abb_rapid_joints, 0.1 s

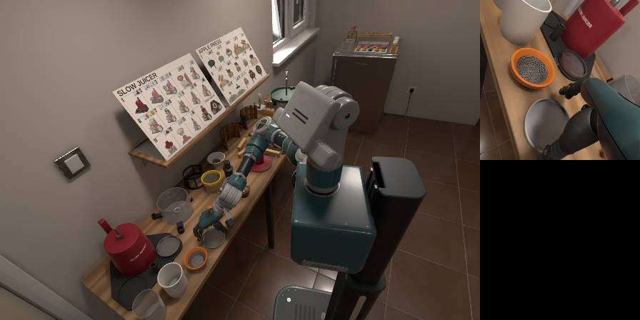R joints 69 56 -101 126 27 -55 67, 442 -94 799, 1 -1 -100, 92 40 0, 96, tips 15 -12 123, 24 105 125, 6 106 125, -10 41 66, -21 39 59. Torso joints 668. Base. Camera 94 417 1661, 26 -73 -63, -96 -24 -12
MoveAbsJ [68.8,55.7,-101.4,125.6,26.8,-55.5,66.6], vmax, fine, tool0;
g_MoveTo 96.0;
Set_thumb [15.5,-12.3,123.0];
Set_index [23.6,104.8,124.6];
Set_middle [6.0,106.0,125.5];
Set_ring [-9.8,40.8,66.2];
Set_little [-21.0,39.5,59.3];
Set_torso [668.4];
Set_base [0.0,0.0,0.0];

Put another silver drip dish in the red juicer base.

MoveAbsJ [67.9,55.5,-101.5,124.6,26.0,-54.6,66.7], vmax, fine, tool0;
Set_thumb [15.4,-12.5,123.5];
Set_index [23.6,106.0,124.5];
Set_middle [6.0,106.2,125.4];
Set_ring [-9.8,40.9,66.0];
Set_little [-21.5,39.5,58.5];
Set_base [-0.1,-0.1,0.0];
